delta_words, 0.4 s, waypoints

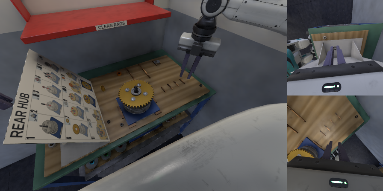R 196 326 381, 0 100 0, 90 0 -43, 24. L -426 266 182, 9 99 6, -54 0 84, 13. Base. Head -24 52. Camera 499, 0 79 62, 100 0 0

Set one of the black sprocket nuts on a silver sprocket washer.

R right 0 L right 37 up 88 near 2 tipaway 0 close 13 B500500500 E500500
